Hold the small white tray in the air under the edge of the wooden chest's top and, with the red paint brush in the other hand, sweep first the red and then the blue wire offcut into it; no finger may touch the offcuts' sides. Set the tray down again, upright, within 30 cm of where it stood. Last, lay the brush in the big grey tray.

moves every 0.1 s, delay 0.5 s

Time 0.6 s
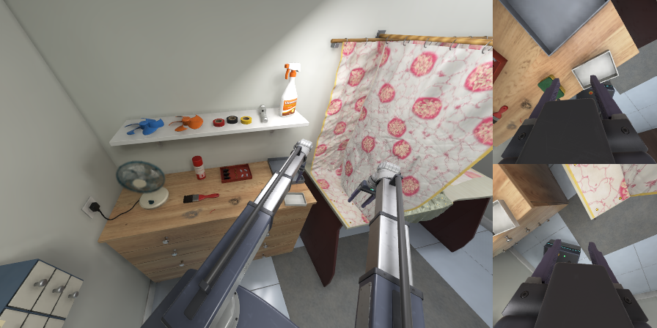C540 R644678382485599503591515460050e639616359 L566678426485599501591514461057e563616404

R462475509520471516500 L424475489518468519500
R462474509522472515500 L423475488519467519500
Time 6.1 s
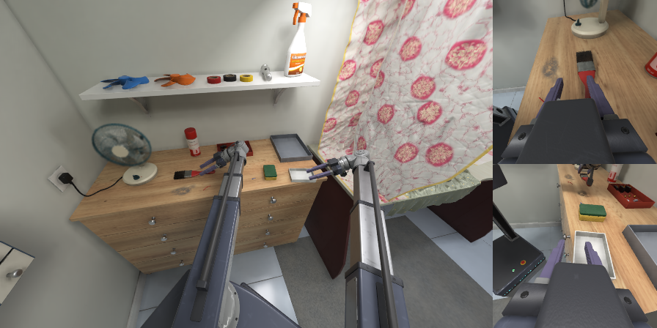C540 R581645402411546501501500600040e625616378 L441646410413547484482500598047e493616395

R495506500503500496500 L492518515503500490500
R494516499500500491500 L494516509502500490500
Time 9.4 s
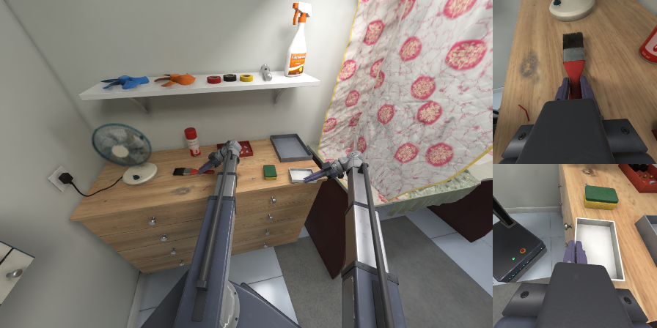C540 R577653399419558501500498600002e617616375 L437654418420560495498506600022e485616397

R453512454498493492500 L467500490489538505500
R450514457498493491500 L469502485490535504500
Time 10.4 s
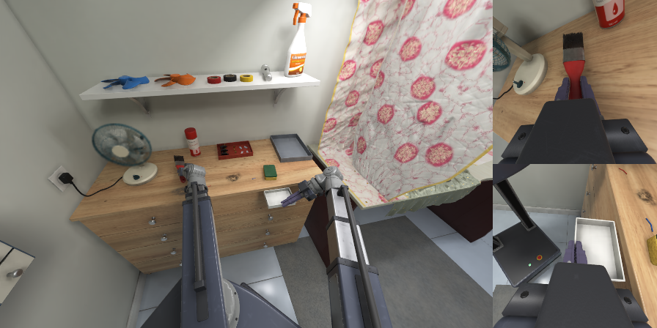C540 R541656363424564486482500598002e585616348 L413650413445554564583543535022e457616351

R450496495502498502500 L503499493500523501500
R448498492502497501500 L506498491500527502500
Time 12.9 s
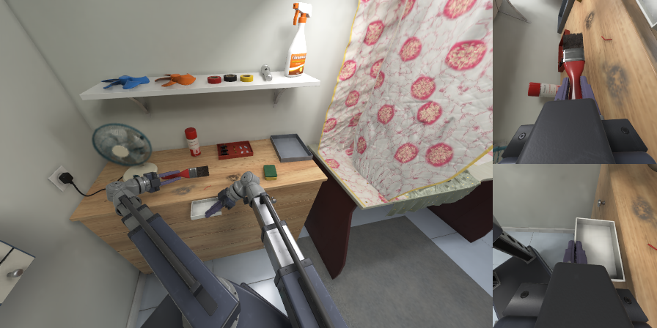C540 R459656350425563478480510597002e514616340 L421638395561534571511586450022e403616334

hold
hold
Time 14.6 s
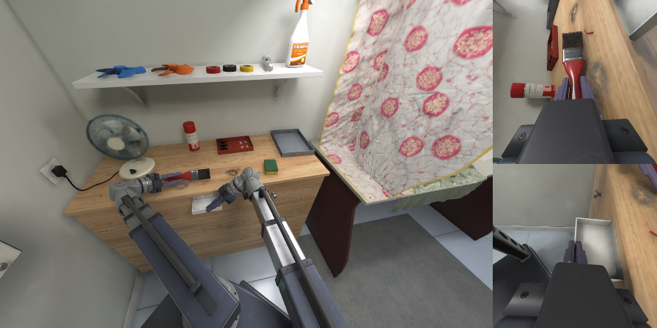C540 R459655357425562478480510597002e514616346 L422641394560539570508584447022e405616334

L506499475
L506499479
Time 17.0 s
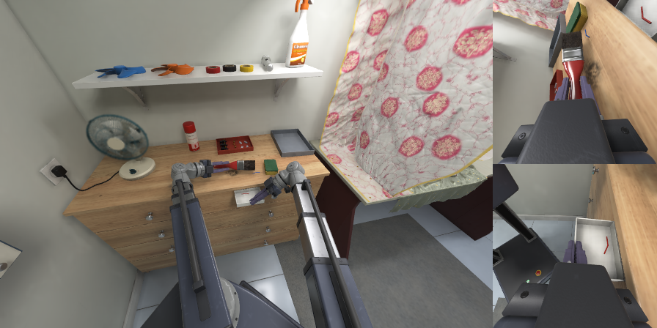C540 R509655367425562478480510597002e555616355 L481638413575534556501585448022e444616355

hold
hold
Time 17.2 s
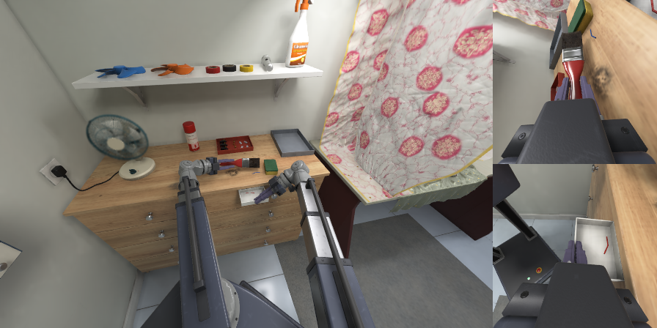C540 R513655368425562478480510597002e559616356 L486638417575534556500586448022e448616358

hold
hold
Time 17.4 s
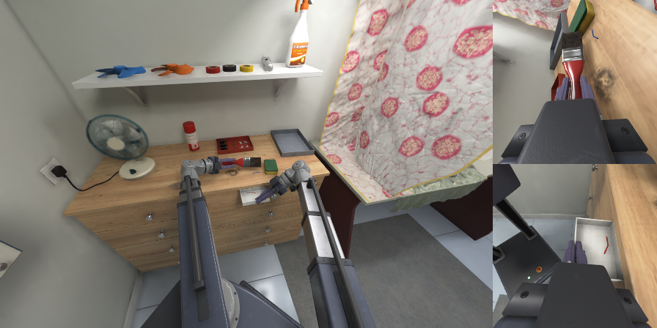C540 R514655368425562478480510597002e559616357 L487638418575534557500586449022e449616359

R501499499 L500498500
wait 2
L500499499
hold
R500499500 L501500499
L501503498499500502500
R500499501 L502506498499500503500
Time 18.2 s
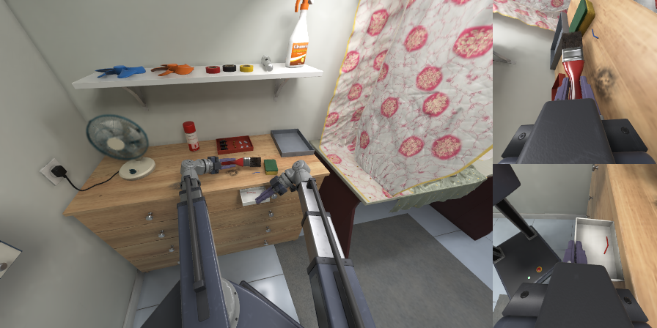C540 R514655368425562478480510597002e559616356 L487638418575534557500586449022e448616359

L502508497498500504500
L502507497498500504500
R501499499 L501504497
L501501494500501501500
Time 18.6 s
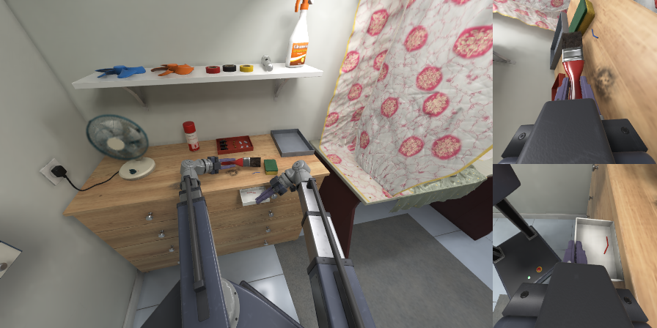C540 R514655368425562478480510597002e559616357 L487638418575534557500586449022e448616359

L500500489500502501500
L500500481500504501500
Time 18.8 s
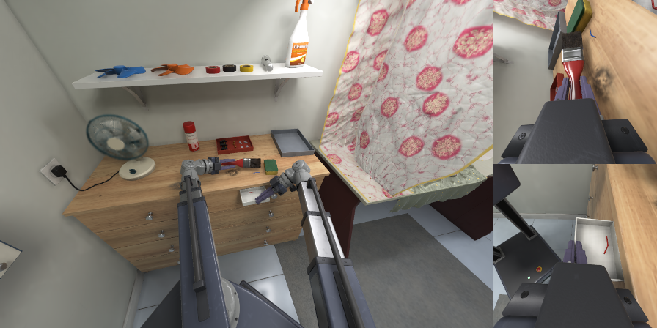C540 R514655368425562478480510597002e559616357 L487639418574536556498585448022e449616359

L499500475500506501500
L499500470500507501500
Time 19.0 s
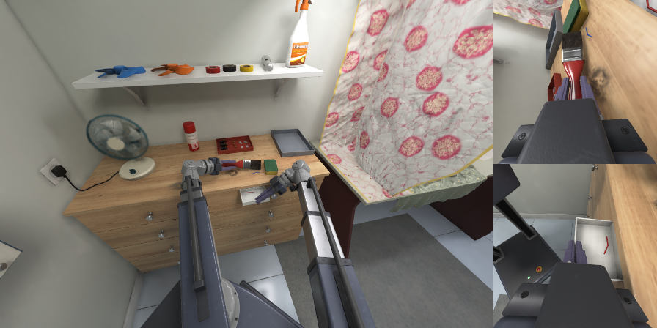C540 R514655368425562478480510597002e559616357 L487641417573539556496585447022e450616359

L498500469501507501500
L498500470500507501500
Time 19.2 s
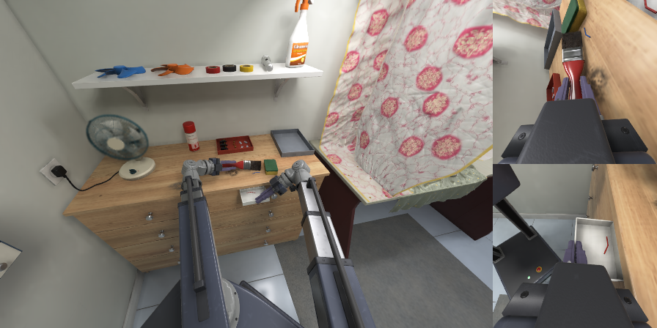C540 R514655368425562478480510597002e559616357 L487641417573539556495584446022e450616358

L498500474500507501500
L498500478500506501500
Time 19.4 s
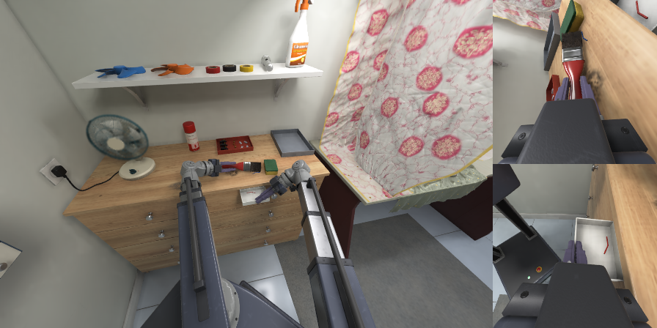C540 R514655368425562478480510597002e559616357 L487641413574539554494584447022e449616356

L498499481500505501500
L498499484500504501500
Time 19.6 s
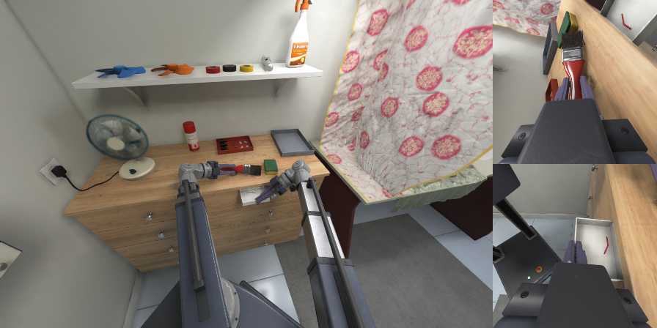C540 R514655368425562478480510597002e559616357 L487641408577539551492584447022e448616353

L498499488500503500500
L499499492500502500500
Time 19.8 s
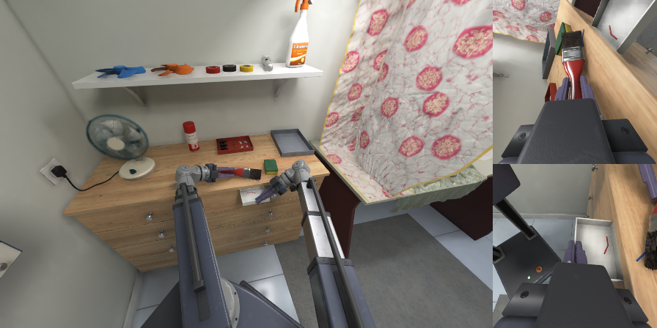C540 R514655368425562478480510597002e559616357 L486641402579539547489585448022e447616349

R501500498 L499498496
R502501493502500500500 L498495500501500498500
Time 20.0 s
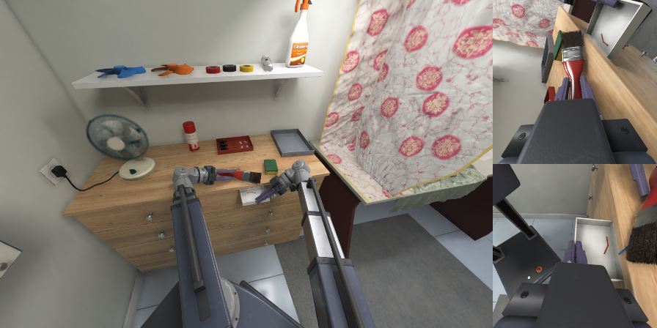C540 R514655368425562478480510597002e559616357 L486641399580539545487585448022e446616347

R503502487504500499500 L495490503501500496500
R504503483505500499500 L494489503501500495500
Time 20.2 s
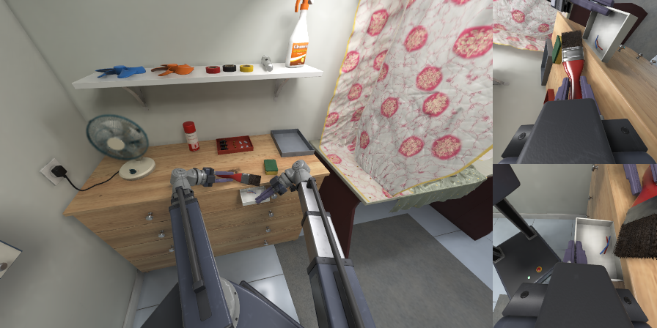C540 R514655368425562478480510597002e559616357 L485641394582540542485585449022e445616345

R504502485505500499500 L496492502
R503501490 L499495501501500498500
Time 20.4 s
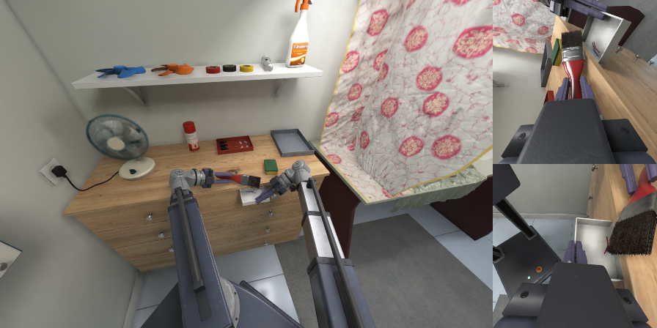C540 R514655368425562478480510597002e559616357 L485641393582540541484585449022e444616345

R502500495502499500500 L500497500
hold
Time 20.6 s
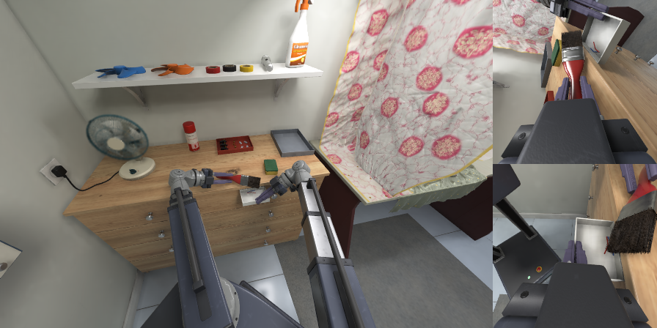C540 R514656367425563478480510597002e559616356 L484641392583539541485585449022e444616344

hold
hold
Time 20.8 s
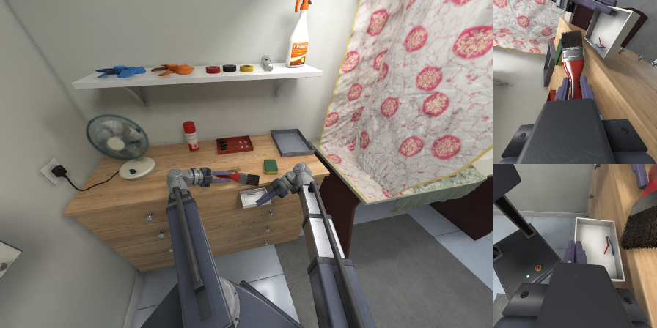C540 R514656365425564480480507598002e560616351 L483639393584537541487586450022e442616345

hold
hold
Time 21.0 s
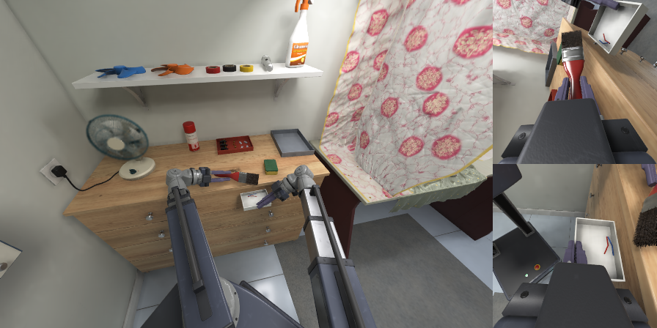C540 R515657362426565482480504598002e560616348 L483638394584535541489586450022e441616346

hold
hold
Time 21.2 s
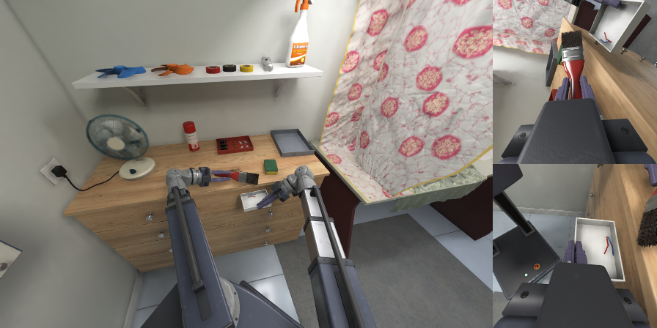C540 R515657362426565482479503598002e560616348 L482638394584534541489586451022e441616346

R500497500 L501496500
R500490500e500491499 L501490500e500491500
R500482499e500483499 L501481500e500483500
R501475499e501477499 L501475499e500477500
R501476499e500477499 L501475499e500477500
R501482500e500483500 L501482499e500483500
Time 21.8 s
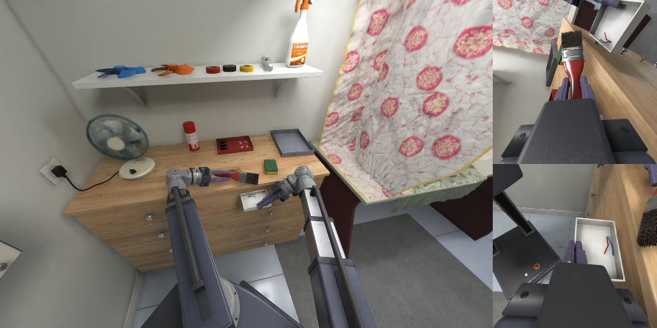C540 R515657362426565482479503598002e560616348 L482638394584534541489586451022e441616346

Re500492499
hold
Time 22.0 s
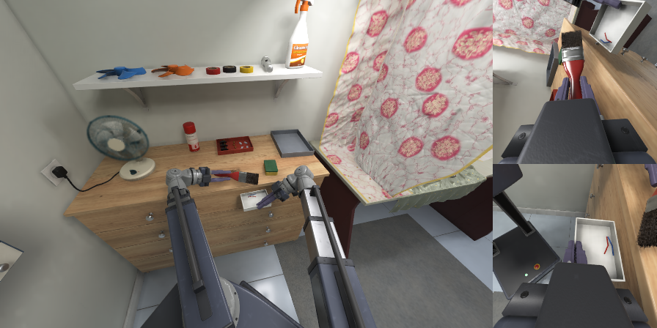C540 R515657362426565482479503598002e560617348 L483638394585534541489586451022e441617346

L501499500
hold
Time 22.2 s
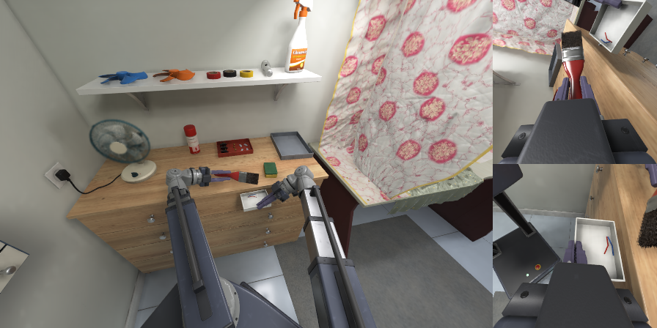C540 R515657362426565482479503598002e560617348 L483638394585534541489586451022e441617346

hold
R506498500 L504499504497498499500
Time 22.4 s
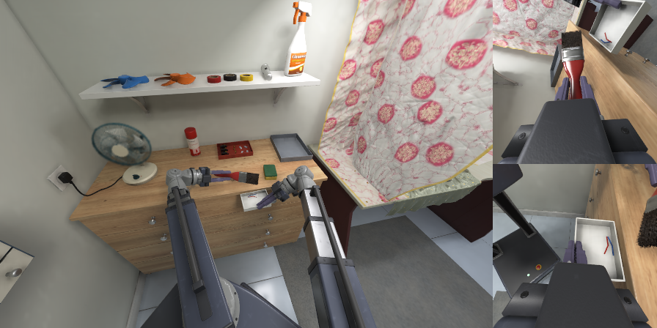C540 R515657362426565482479503598002e560617348 L483638394584534541489586451022e441617346

R512497500501500501500 L509501511494496498500
R523496501502500502500 L519503523488493496500
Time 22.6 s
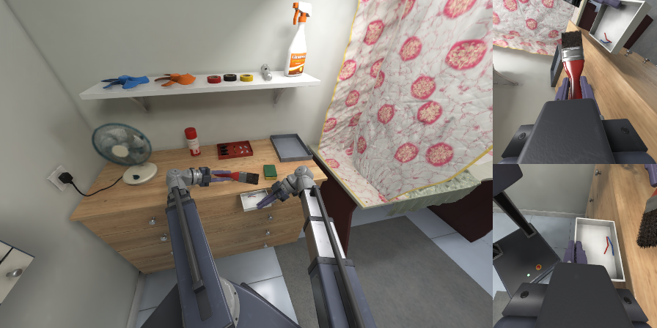C540 R515657362426565482479503598002e560616348 L483638394584534541489586451022e441616346

R533495503503500503500 L529504533482489494500
R543495507 L540502542476485489500
R549496511501501502500 L548500548472482486500
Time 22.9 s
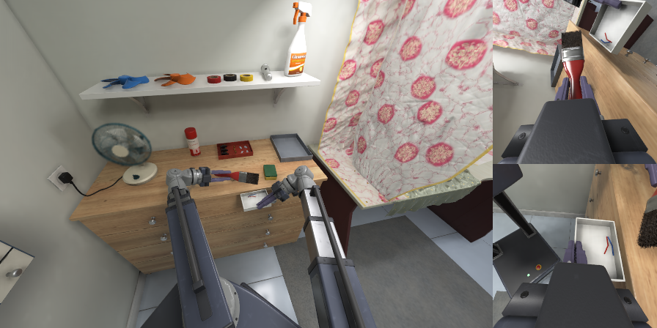C540 R515657362426565482479503598002e560616348 L483638394585534541489586450022e441616346

R553498512500502501500 L553499552471480483500
R555499511499503500500 L555499553472479483500
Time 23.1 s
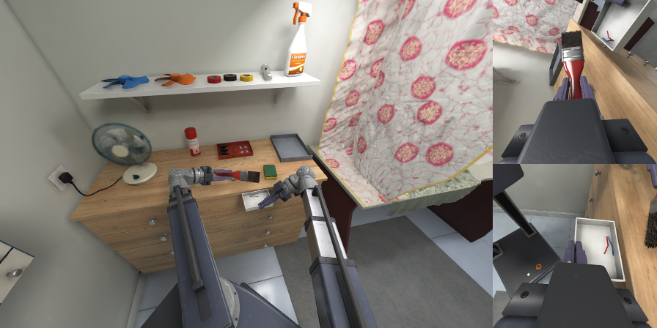C540 R518656362425564482479503598002e562616348 L485638397584535542493584446022e443616347

R556499507500505500500 L556501553475478484500
R556497505501506501500 L556503552477477486500
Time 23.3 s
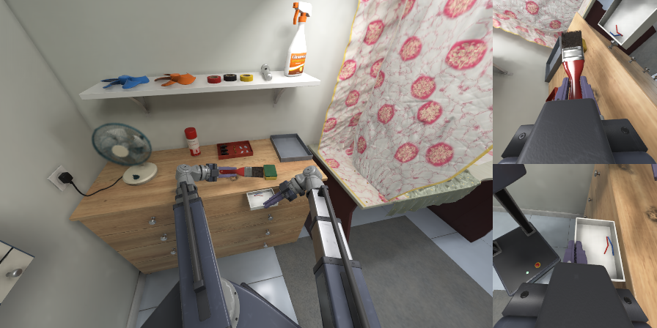C540 R525656363424563484479500598002e567616348 L491639404582537544501576435022e447616351

R554493511503508504500 L557503550479476486500
R549490522503510506500 L558500547480476484500
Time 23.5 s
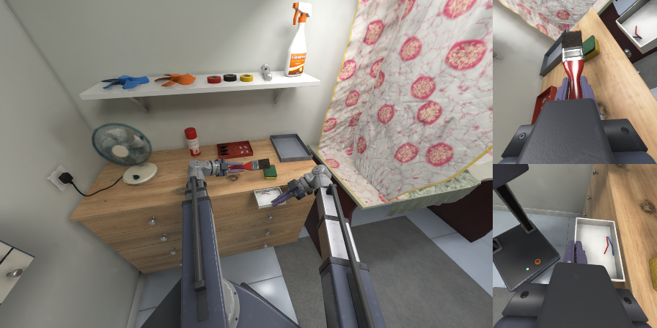C540 R532655364424562484480500598002e575616349 L498640411581537546513565425022e455616358

R541488537503510507500 L555494541482477480500
R532488547502510507500 L550489536485480478500
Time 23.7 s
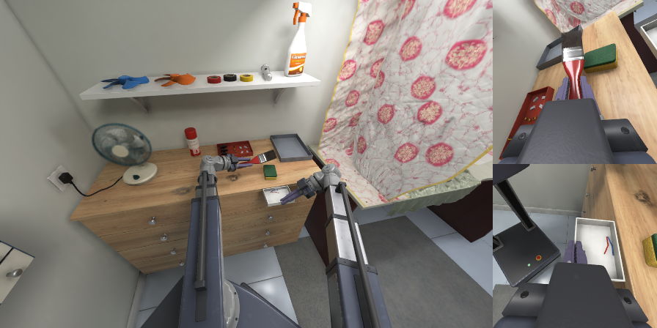C540 R545655367423562486482500598002e584616351 L511640424577538551534543416022e464616365

R524489555501508505500 L546486533489483479500
R519492558500507504500 L545486534493485482500
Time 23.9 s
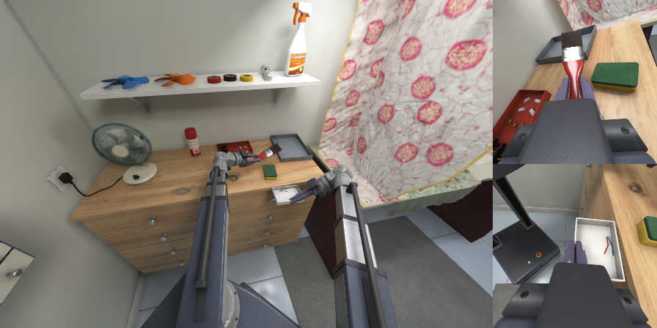C540 R556655368422562490487499599002e594616351 L522641434573539557550526418022e474616372

R514497555499504501500 L544489536497486489500
R510503548498502498500 L541495537500487497500
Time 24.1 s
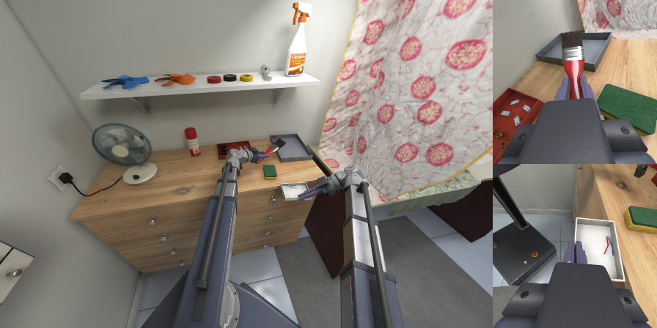C540 R563653372420559495492497600002e604616351 L530641441568540561561514422022e486616378

R505508535498500495500 L536500534503489505500
R502510523498499493500 L529504528504492511500
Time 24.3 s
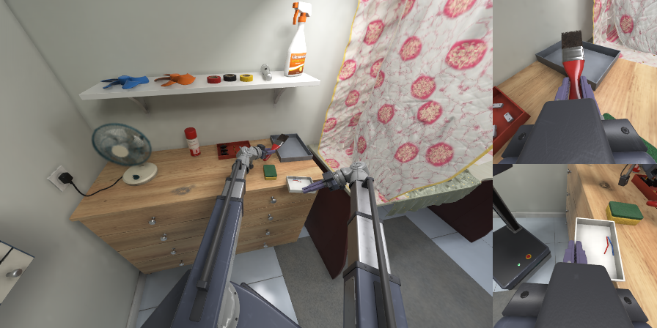C540 R570651380417555501499496600002e611616357 L540640448565537567573496431022e496616382

R500510512498498493500 L522505520503494513500
R500508506499498494500 L516505514502496512500
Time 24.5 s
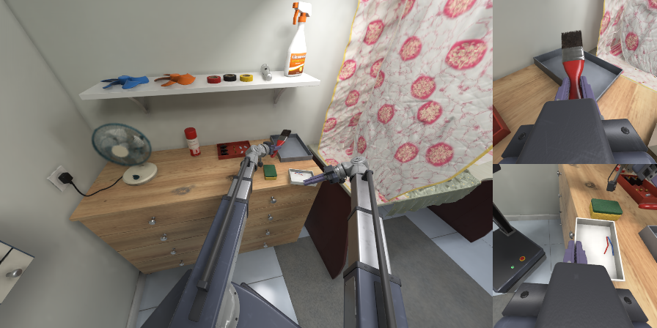C540 R575649395415553506504496600002e616616366 L551637457561532572579481442022e505616386

R500505503499498496500 L510503508502497509500
R500503501 L506502504
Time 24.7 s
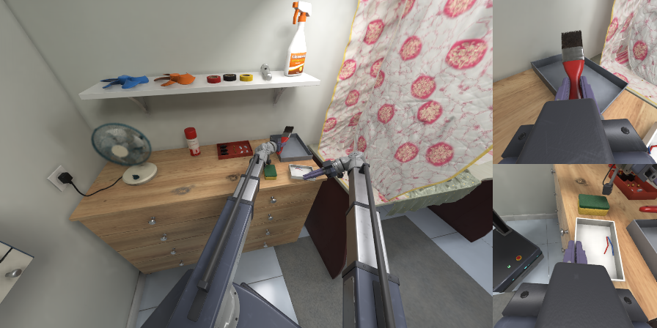C540 R576650404416554505505498600002e618616375 L559636464555532577584481449022e515616391

R500501500500499499500 L502500501501499503500
hold
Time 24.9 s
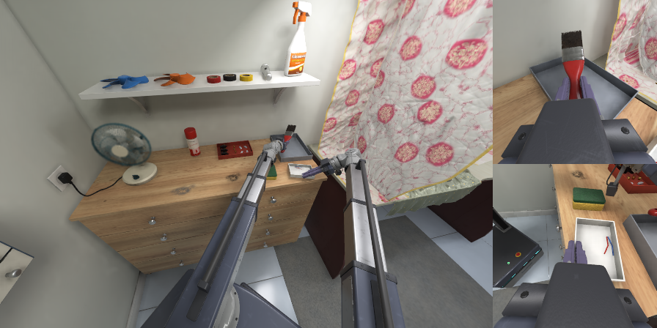C540 R576652407418557504504499600002e618616381 L563637468550533580587487452022e524616394

hold
hold
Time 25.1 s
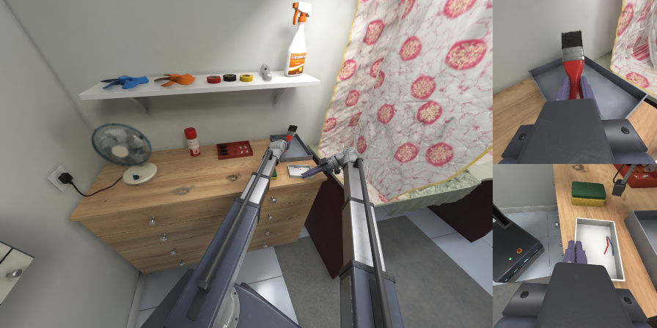C540 R577655409421561502502500600002e617616384 L567639472543536582589496455022e530616397

R500500500500500499518
hold
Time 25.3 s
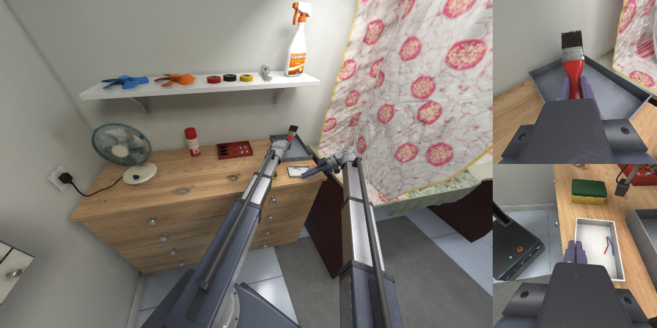C540 R577655409422562501502500600002e616616385 L568640473542537583590499456022e533616398

hold
L500499499
